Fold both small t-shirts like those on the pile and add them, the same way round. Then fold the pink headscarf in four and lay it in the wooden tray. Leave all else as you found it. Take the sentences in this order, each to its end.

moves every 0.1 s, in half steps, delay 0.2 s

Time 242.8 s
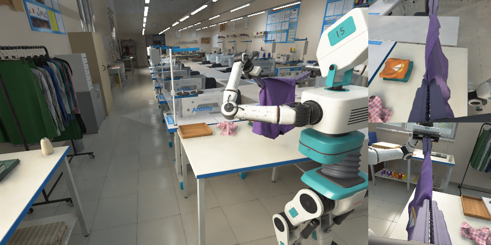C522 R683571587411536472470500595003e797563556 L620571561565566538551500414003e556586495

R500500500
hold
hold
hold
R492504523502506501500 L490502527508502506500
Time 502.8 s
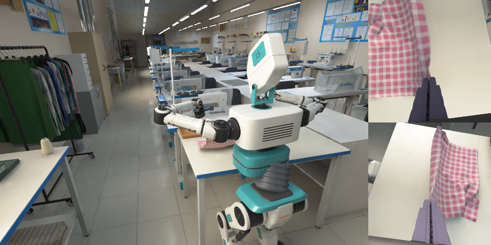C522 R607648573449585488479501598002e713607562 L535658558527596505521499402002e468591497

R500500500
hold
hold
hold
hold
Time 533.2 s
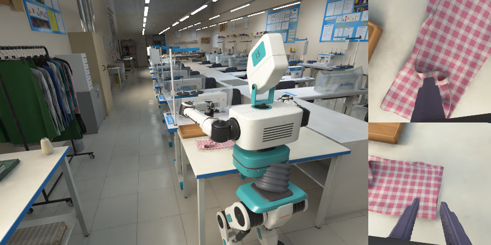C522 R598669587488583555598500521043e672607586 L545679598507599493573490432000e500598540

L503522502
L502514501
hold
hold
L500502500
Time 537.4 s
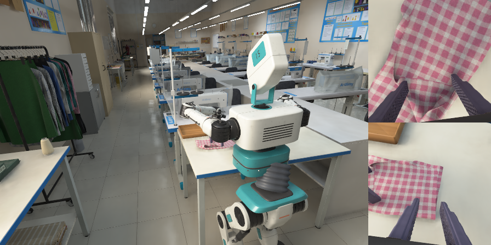C522 R599669587488583555598500521043e672607586 L554687591503600498573496431089e501600541

L500468500498504499500
L501474498500510500490
L503480492502518501500
L504484486501526503500
L509486479501530503463
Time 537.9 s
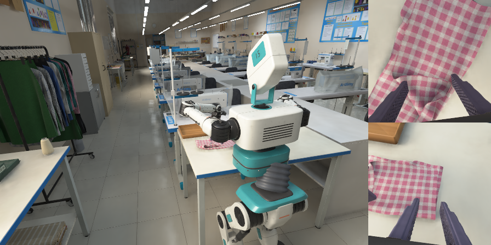C522 R598669587488583555598500521043e672607586 L554681590503600498569496427089e501597540

L513488473502532501460
L513492466502532501460
L514494464502528501460
L511498476501518503481
hold
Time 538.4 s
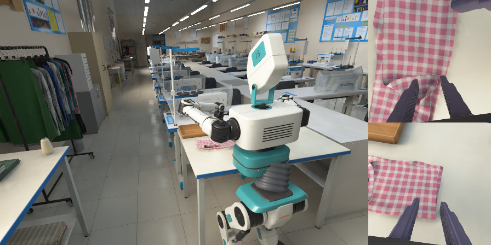C522 R598669587488583555598500521043e672607586 L557678583501600499545499411039e499595539

hold
hold
hold
hold
L498508496507508500500
L494514494513516502496
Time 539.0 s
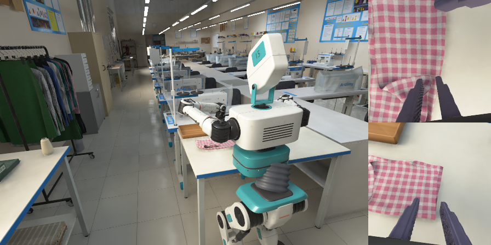C522 R598669587488583555598500521043e672607586 L558678581499600499540499408026e499594539

R500500500 L493516496517518504500
L496518499516516505500
L497520501
L497522501502502501500
L500522500
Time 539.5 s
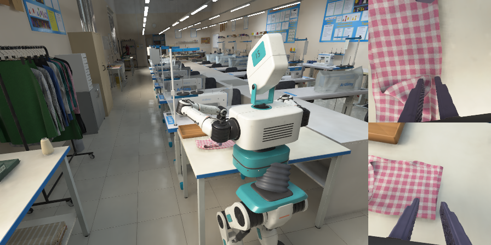C522 R599669587488583555598500521043e672607586 L557682580497599511528511405022e496594537

L501516498
L500508500
hold
hold
L500500500500500500491
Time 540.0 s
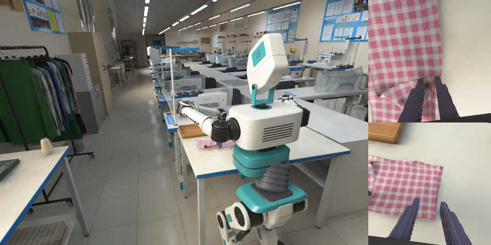C522 R599669587488583555598500521043e672607586 L557686580497599511527512405022e497596537

hold
L500502500
hold
L500500500500500500503
hold
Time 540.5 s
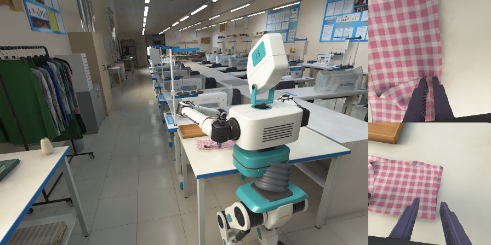C522 R599669587488583555598500521043e672607586 L557686580497599511527512405013e497596537

L500500500500500500497
hold
L501500498
hold
L500500500500500500493
hold
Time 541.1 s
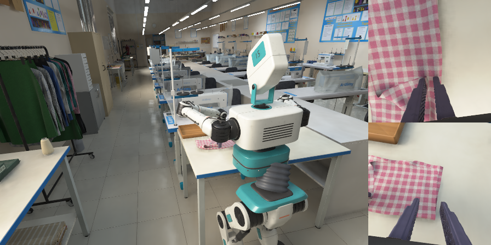C522 R599669587488583555598500521043e672607586 L557686580497599511528512405016e497596537

hold
hold
L500500500500500500503
hold
L500500500500500500497
hold
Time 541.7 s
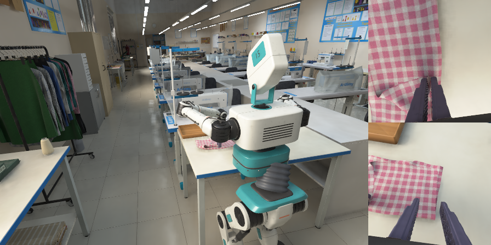C522 R599669587488583555598500521043e672607586 L557686580497599511528512405008e497596537

L501502498500500500496
hold
L499500497500500500506
hold
L500500500500500500495
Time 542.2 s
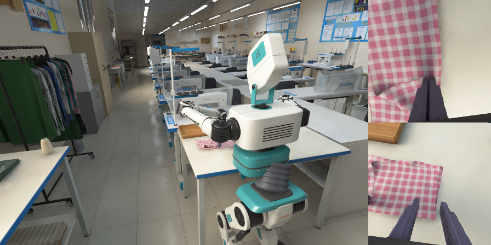C522 R599669587488583555598500521043e672607586 L557686580497599511528512405005e497597537

hold
hold
hold
hold
hold
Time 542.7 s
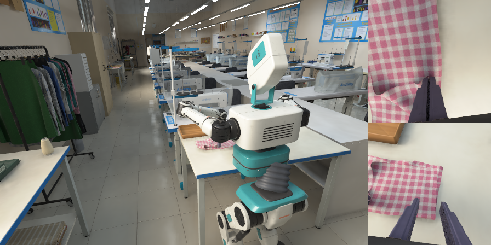C522 R599669587488583555598500521043e672607586 L557686579497599511528512405002e497596537

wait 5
L495492504500496500500
L491484506501490498500
L488478507501488498500e494484494
L488478507500488500500e498484496
L490480508499488502500e501488498
L490480508500486500500e498490496
L490480508502486501500e498488496
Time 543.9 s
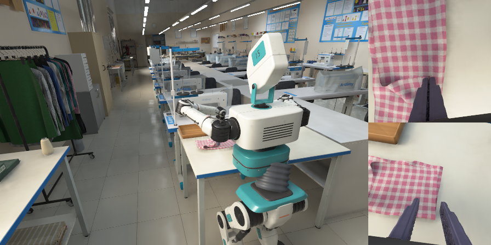C522 R599669587488583555598500521043e672606586 L555682581497599511535512407002e495594536

L491482506500488500500e499490497
L495488504
hold
hold
hold
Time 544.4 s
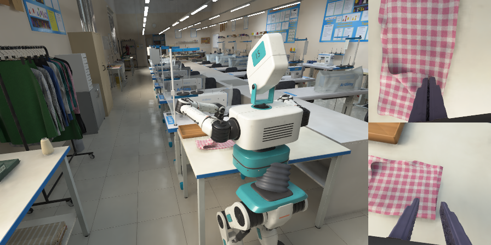C522 R599670587488583555598500521043e672607586 L553677583495599511545512411002e495591535

L485488512497486498500
L471474522493472496500
L466472526490468493500
L467476524492470494500
L467482521492470494500
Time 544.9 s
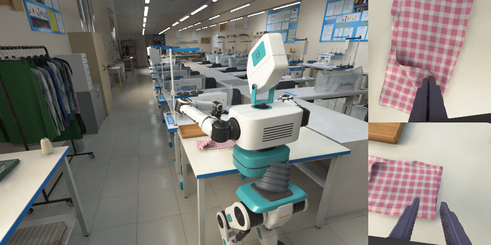C522 R598669587488583555598500521043e672607586 L549673586497600507556507418002e494591534

L469484522493468493500
L469490522493468493500
L469494522493470493500
L468500520492470490500
L468504520493470488500
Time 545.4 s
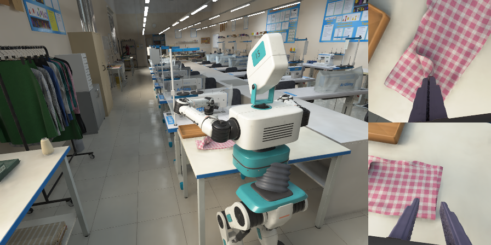C522 R599669587488583555598500521043e672607586 L541669591502600499576498435002e493591534

L469510522494470487500
L469512522494470487500
L470516521496472488500
L471518519497472486500
L472518517495470485500
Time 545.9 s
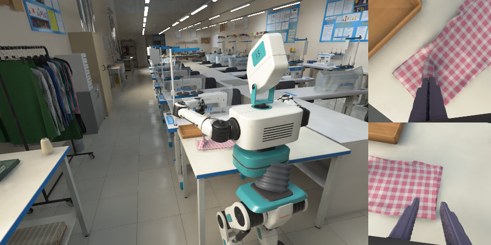C522 R599669587488583555598500521043e672607586 L531671598516599494591483463002e491596533

L475518517494470487500
L478518515496474488500
L480516513499478487500
L481518511500482486500
L482520512500484486500
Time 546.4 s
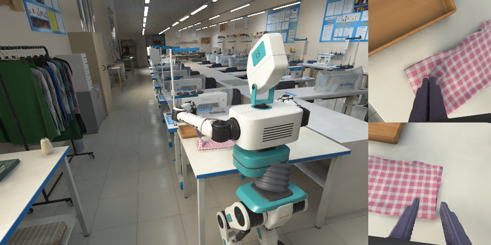C522 R599669587488583555598500521043e672607586 L524676602530595496595470488002e489602532

L483522511500484486500
L485522509500482486500
L486524507500482486500
L489524505499484487500
L495514504500492493500
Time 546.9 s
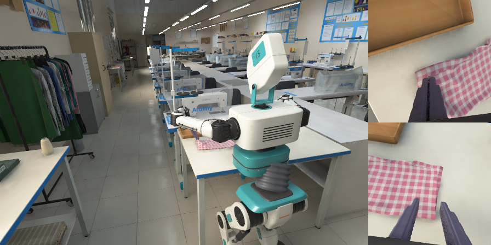C522 R599669587488583555598500521043e672607586 L519682605543590502590457504002e486609529

L499504502
hold
hold
L494500506500498500500
L491500511
L492500509
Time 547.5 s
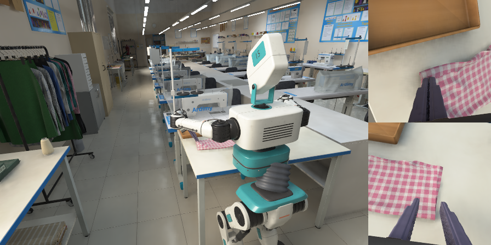C522 R599669587488583555598500521043e672607586 L518684605547588504588453508002e485612528

L494500506500500500510
L496500502500498500508
L497500501500498500514
L496498499500500500500
L498496499500500500510
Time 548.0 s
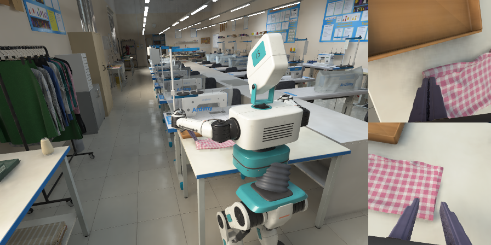C522 R599669587488583555598500521043e672607586 L516684607547588505587452509002e487612530

L498494499
L496492499500500500511
L497482498
L497472498500500500505
L493462496
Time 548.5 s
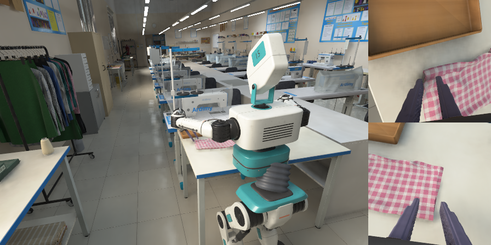C522 R599669587488583555598500521043e672607586 L515683607547588505587452510027e486612529

L493460496
L495474497
hold
L501500498
hold
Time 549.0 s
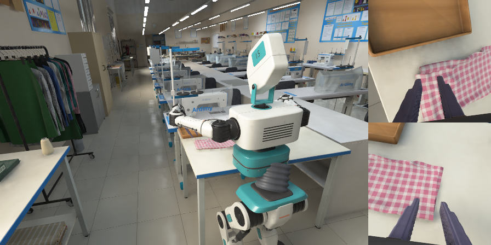C522 R599669587488583555598500521043e672607586 L514674606547588505587452510032e485608528

L500500500
R496500499 L503500502
R479504496500502500500 L524502504500500507500
R459508492497504501500 L544504505500500514503
R451508491497504501500e437502509 L554504509500500519500e516474515
R449508490 L554504509500500519504e523470520
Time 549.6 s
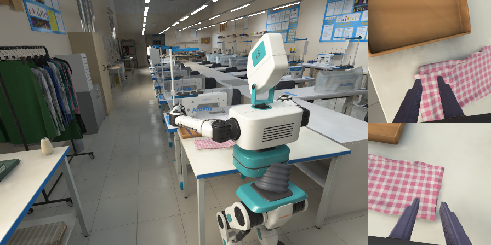C522 R597670587489583555598500520043e670607586 L516675606545589505588454510032e485607528

R449508490500502500500 L555504507500500519500e526478522
R451508491498504499500 L553504506500500519500e530484524
R451508491497504501500 L554502509501500517500e534478525
R449508490497504501500 L554502509501500517503e538478525
R449508490 L555502507500500519500e545482527
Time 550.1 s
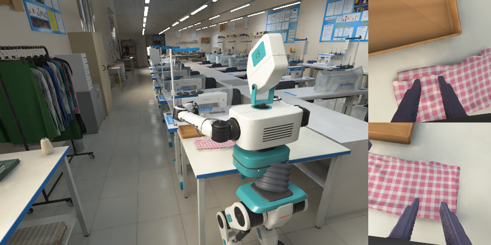C522 R584672585491584554599500517043e652609587 L530676608530595505595469510036e491601534

R451508491499502502500 L553504506500500519500
R451508491499504502500 L554502509501500517500
R451508491 L554502509501500517500
R451508491497502501500 L552502508501498520500
R453508491497504501500 L551502507501498517503
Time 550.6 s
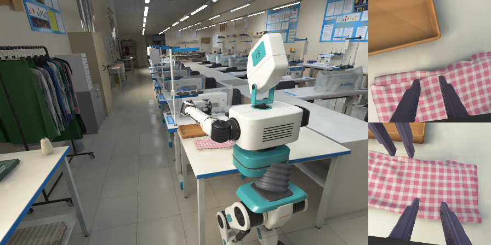C522 R569674582493585553599500513043e637611585 L546677611512599505599488510039e504596542

R470504495 L531502504501500510500
L509500501
hold
hold
hold
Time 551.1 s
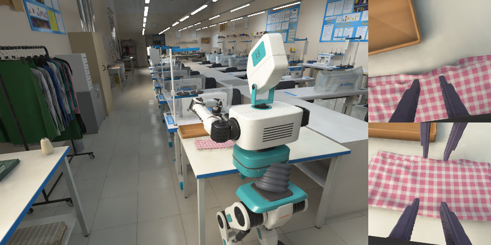C522 R559676580495586551599500510043e628612582 L556677612500600505599500511042e516595547

hold
R500512500500498500500 L498512499
R500522500 L499524497499500502500
R502526501500498500500 L499528497
R500524500 L499524497500498500500
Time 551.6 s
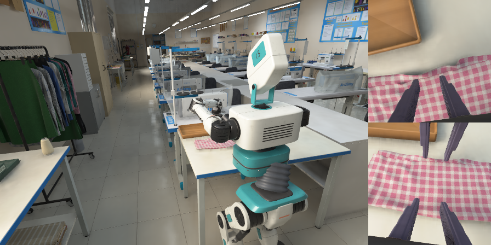C522 R560678580494585552599500511043e629613582 L556679612500600505599500511042e516595547

R500514500 L498514499
L498506499
hold
hold
R500502500 L500502500
R500516500 L500514500
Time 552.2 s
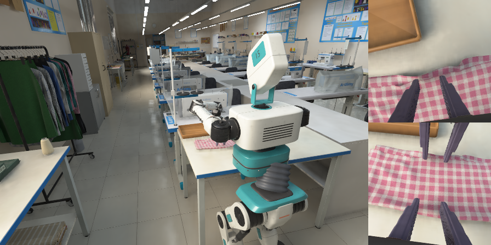C522 R560682580494585552599500512043e629615582 L556683612500600505599500512042e516598547

R500530500 L500524500
R500526500
R500514500
R500508500 L502502501500500500497
R501508498 L500506500
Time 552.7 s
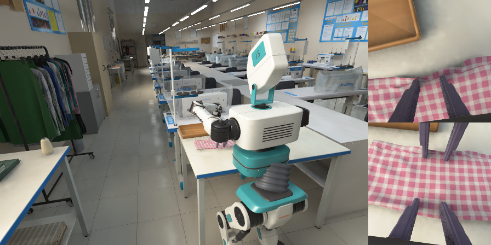C522 R560686580494585552599500512043e629618582 L556686612500600504599500512042e517600547

R501508498500500500500 L500510500
R500508500500498500492 L500510500500500500492
L500508500
L500510500
hold
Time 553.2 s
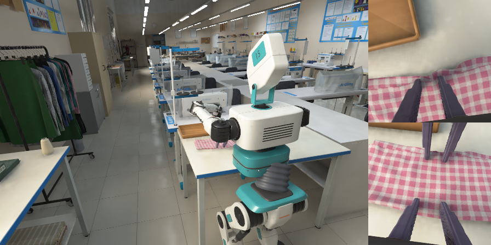C522 R560686580493585553599500512043e629618582 L556687612500600505599500512034e517600548

R501508498498500499497 L500510500500500500497
hold
R500510500498500499494 L500508500500500500494
hold
R501508498497500501495 L500510500498500499496
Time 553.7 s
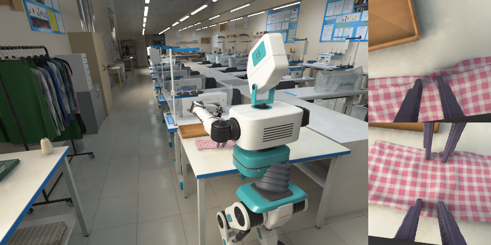C522 R560686580493585553599500512027e628618582 L556688612499600505599500512026e517600548

hold
R501508498498500499495 L500510500500500500494
R501510498
R500510500498500499495 L500508500500500500495
hold
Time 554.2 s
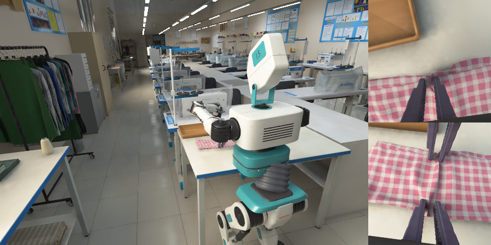C522 R560686580494585553599500512018e628618582 L556688612499600505599501512017e517601548

R501508498497500501495 L500510500500500500497
hold
R500508500498500499497 L500510500498500499497
R500510500
R503510499 L497510501500500500495
